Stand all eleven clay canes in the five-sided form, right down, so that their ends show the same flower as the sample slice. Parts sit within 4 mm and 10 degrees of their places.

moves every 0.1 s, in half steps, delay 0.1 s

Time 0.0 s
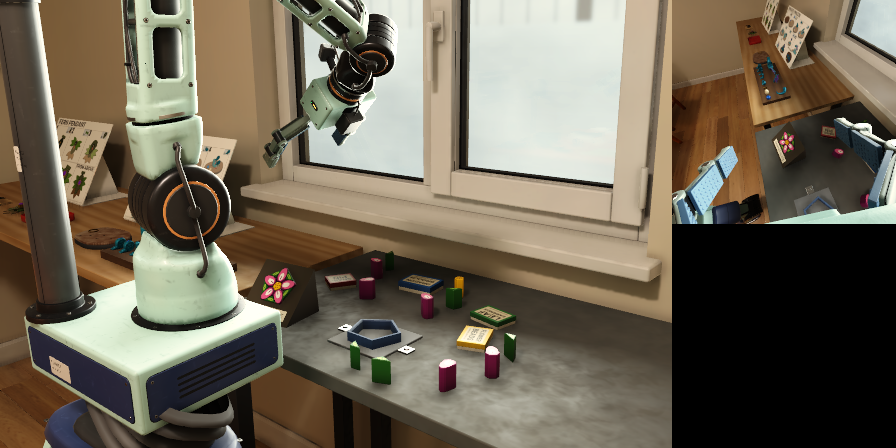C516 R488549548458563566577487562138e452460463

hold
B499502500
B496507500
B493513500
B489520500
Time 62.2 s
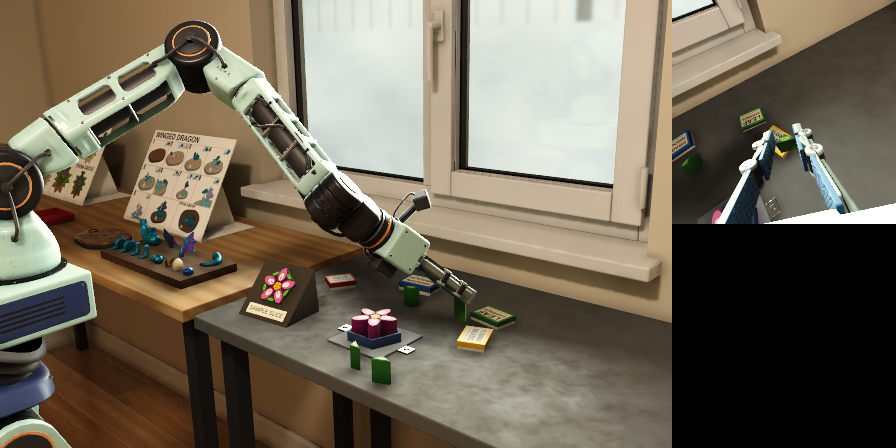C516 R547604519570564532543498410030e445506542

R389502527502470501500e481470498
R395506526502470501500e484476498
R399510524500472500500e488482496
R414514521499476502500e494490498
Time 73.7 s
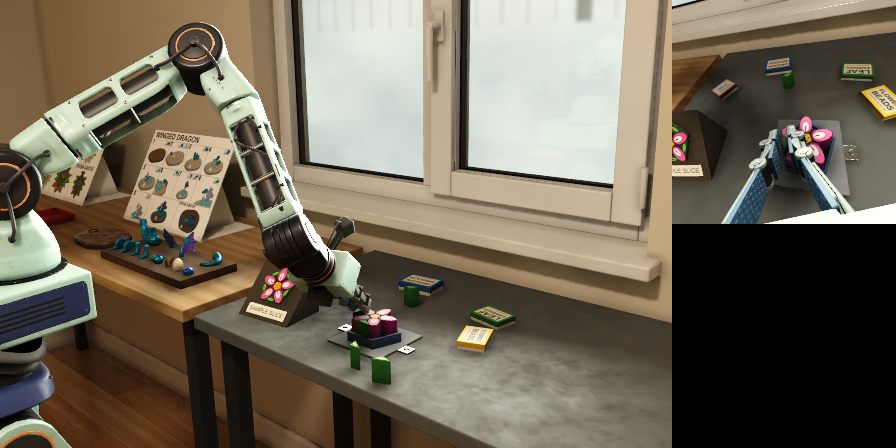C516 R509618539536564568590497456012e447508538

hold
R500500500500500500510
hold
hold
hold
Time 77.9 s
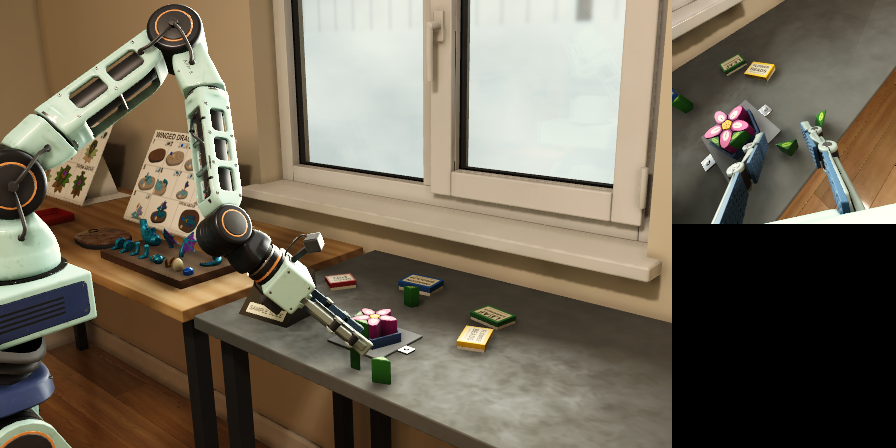C516 R507620511570570513520499402054e436500550

R500500500500500500460
R500500500500500500466
hold
hold
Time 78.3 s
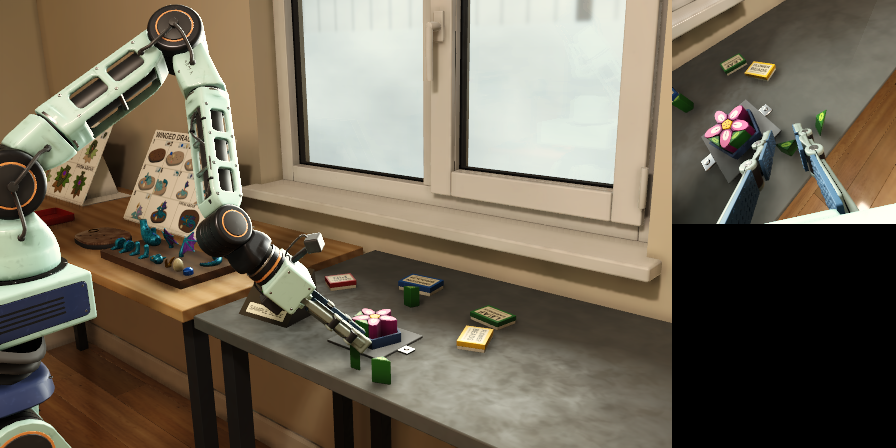C516 R507620511570570514520499402030e437500550

hold
hold
hold
R500484500
R503464502
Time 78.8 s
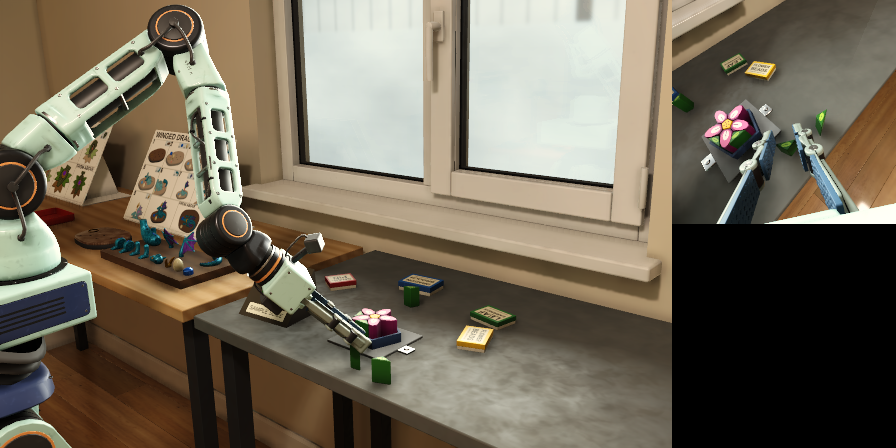C516 R507620511570570514520499402030e437500550

R510438516
R521424532500502500500
R536438554e442452505
R551462574500502500500e461480520
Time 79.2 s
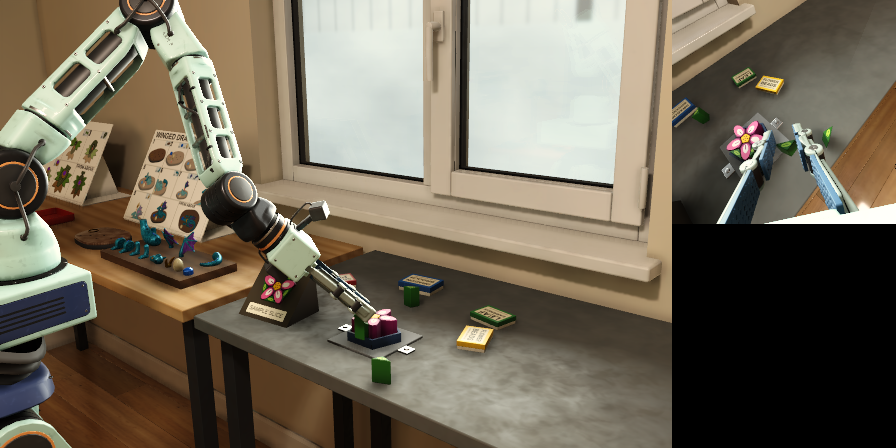C516 R510606516570570513519499402030e428489547

R558486582
R554500579501502498500
R543512562
R531518548501502498500
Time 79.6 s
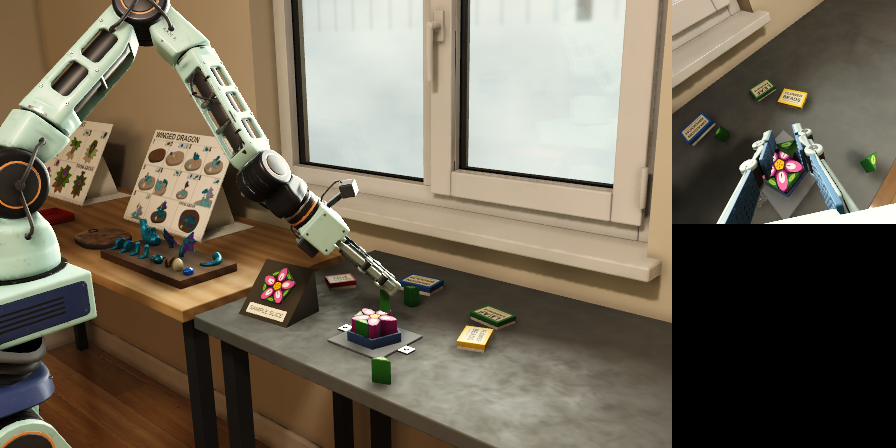C516 R522604533570570513518500402030e422488552

R519516528
R509512515
R503506505
hold
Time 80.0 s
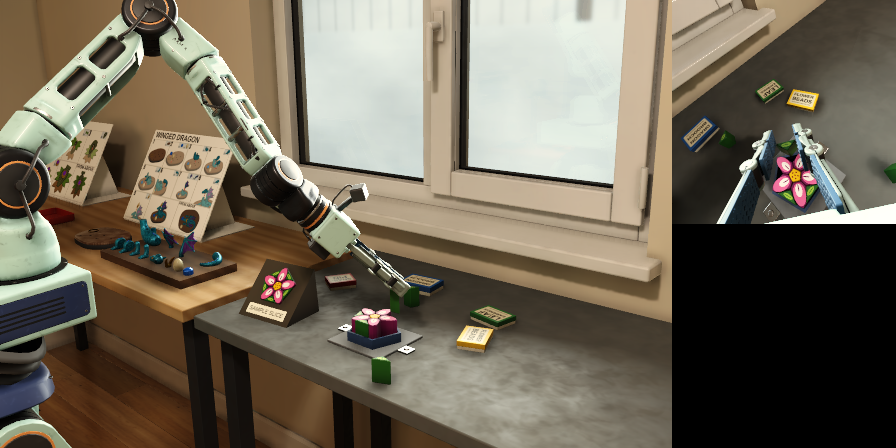C516 R526607539570570512517500402030e424492556

hold
hold
R500504500
R498512499
R497518498
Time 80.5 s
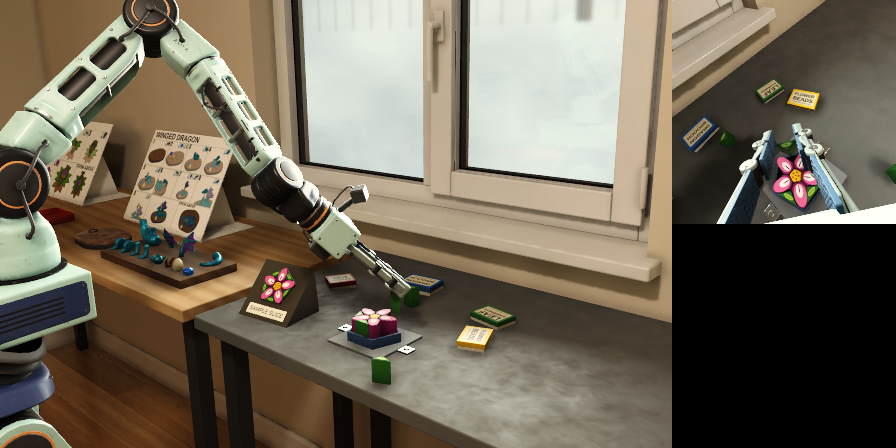C516 R526608539570570512517500402030e424493556

R494522498
R491522498
R491520498
R493520499
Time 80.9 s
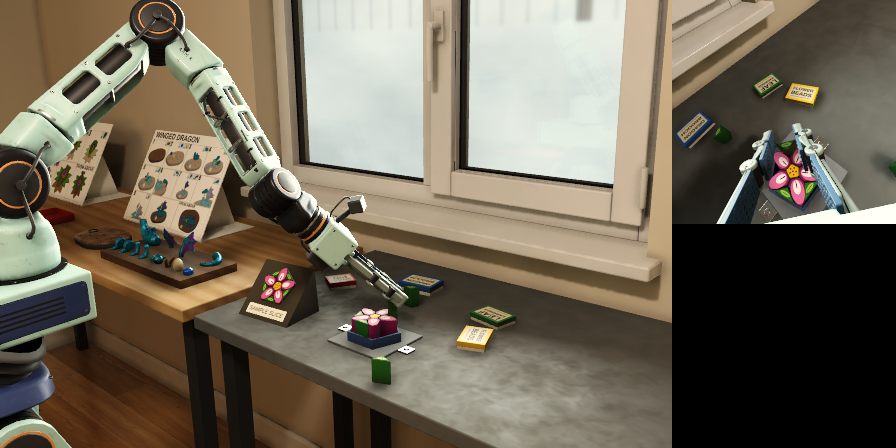C516 R525613538571570513517500402030e426496559

R497520500
R502518501
R503512500
R503506500
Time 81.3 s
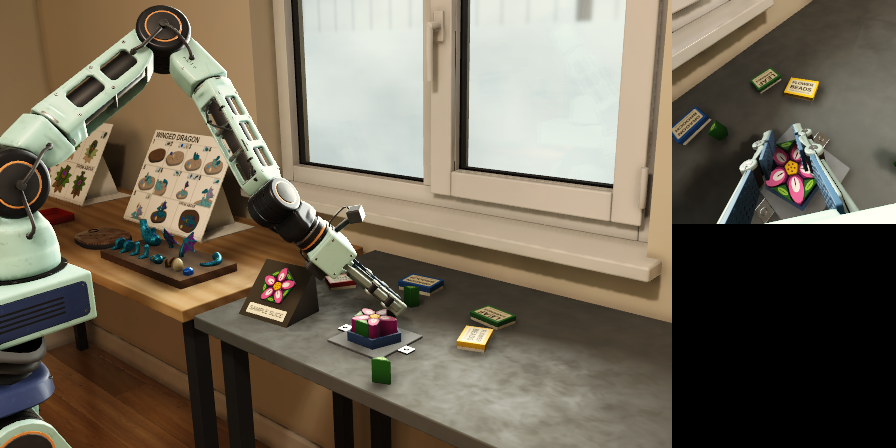C516 R524617538570570512517500402030e427500561

hold
R502502501
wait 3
R503500500501500498511
hold
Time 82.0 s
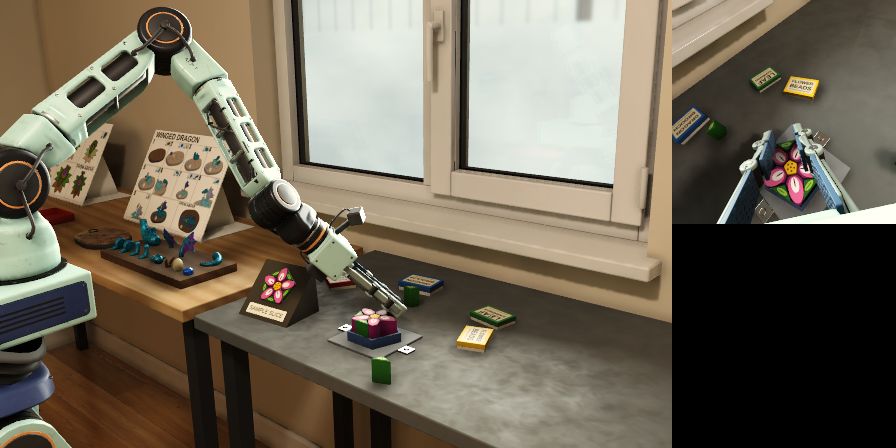C516 R524617538570570512517500402030e428501561

hold
hold
hold
hold
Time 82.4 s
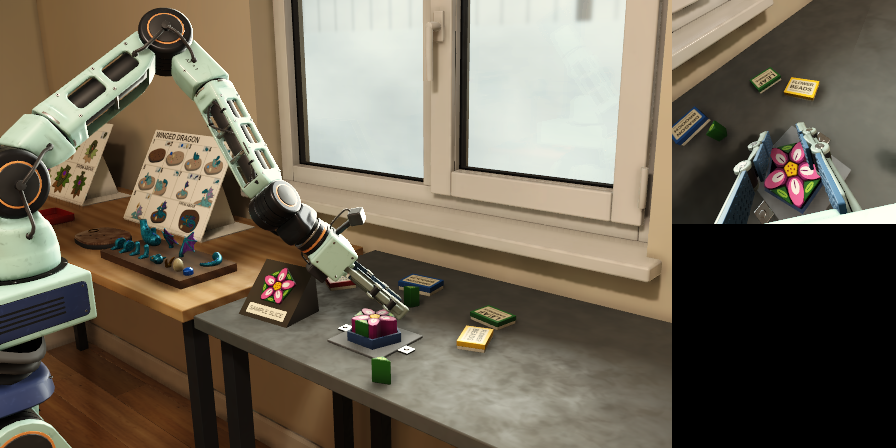C516 R525617538571570513518500402041e428501561

R500494500
R500480500
R506464512500502500494
R521452532500508500500
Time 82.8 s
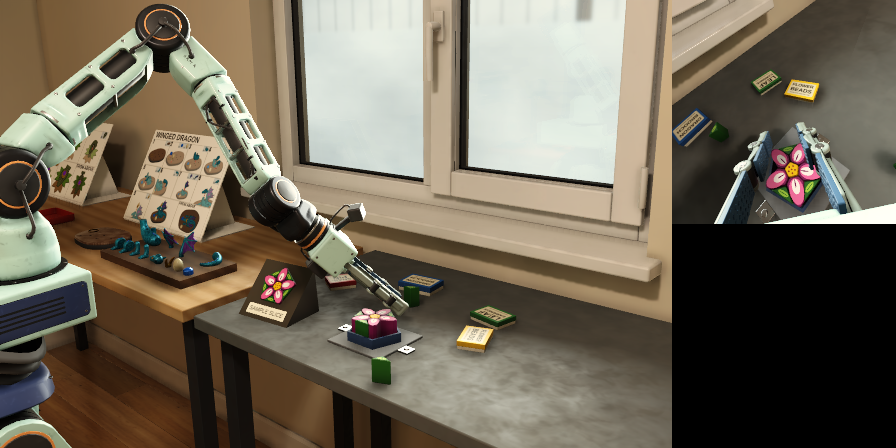C516 R525614538571570513517500401041e427499560

R534458553500516497500
R545476569499522494500e468518546
R550490578499524494500e473546566
R553498581499524494500e478558567
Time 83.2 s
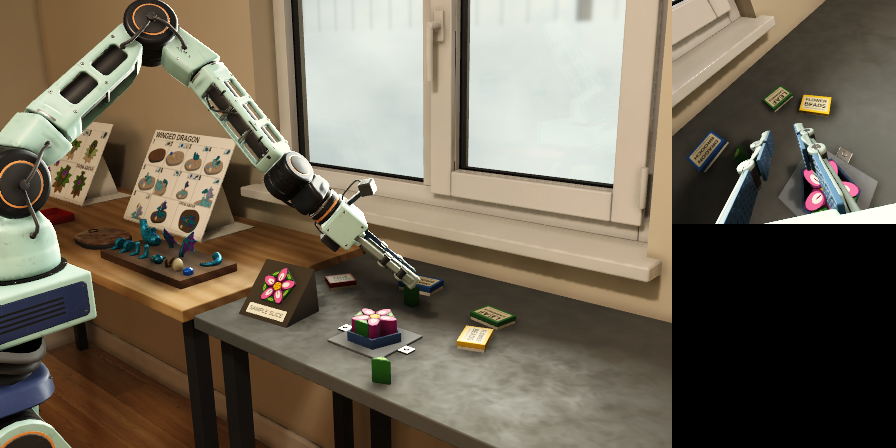C516 R533607551573568504505500400035e421497564

R552506580499524494500e492562552
R548516574499522494500
R539522560499518494500
R528526542498514496500e517544514
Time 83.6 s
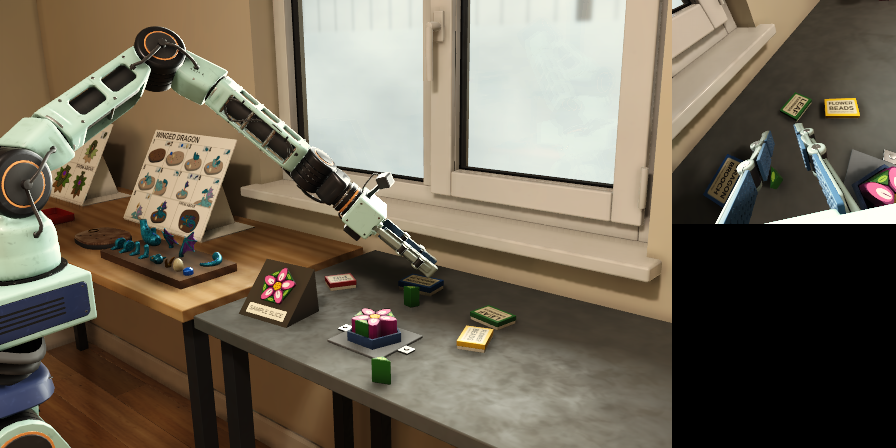C516 R544609568575565491488500401035e420508573

R518522529500508497500e516530505
R512514517500504497500e510520503
R505508507
hold
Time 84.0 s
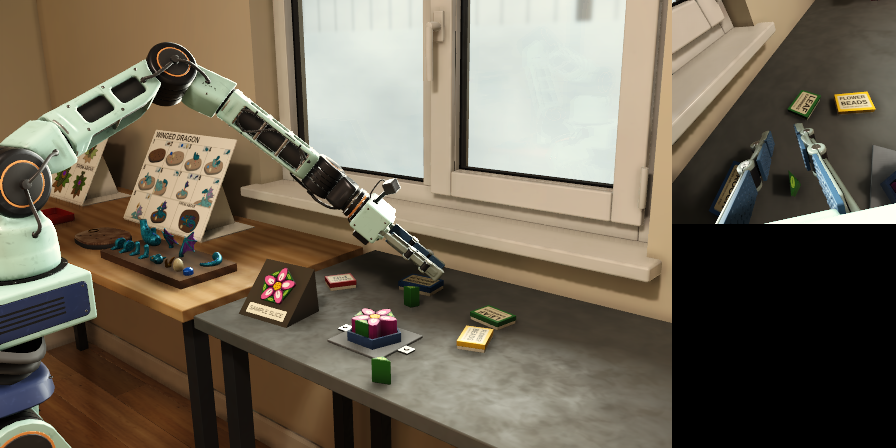C516 R547613573575564485481499402035e424515575

hold
hold
hold
R488488503500502500500
R471478508
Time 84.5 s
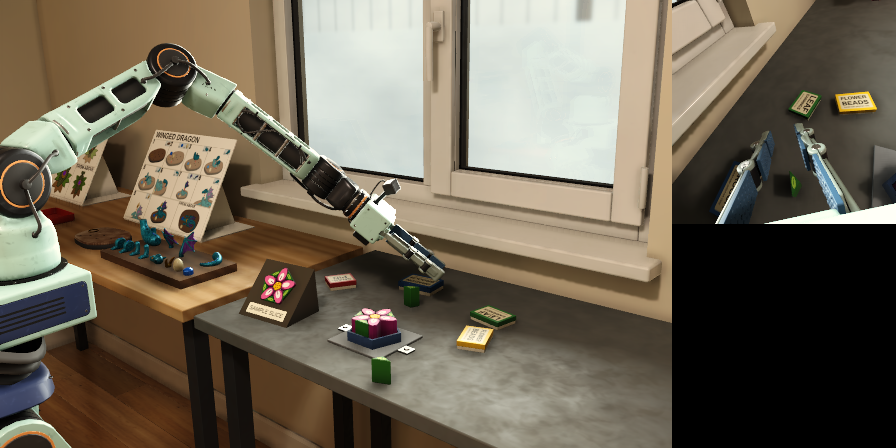C516 R548613573576564486482499402035e424516575

R442478515500506500500
R419490518500508500500
R424504519500508500500
R443518513500506500500
